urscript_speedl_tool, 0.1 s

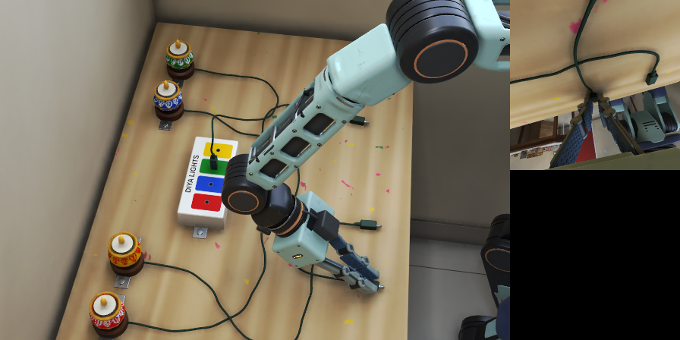R 178 1081 577, 68 71 -16, 23 0 97, 13. Base. Camera 1106, 0 81 59, 100 0 0

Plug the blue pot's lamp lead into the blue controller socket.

speedl(in_tool([-0.041, 0.006, -0.055, 0.00, 0.00, 0.00]), a=5)
rq_move(255)
set_base([0.000, 0.000, 0.00])
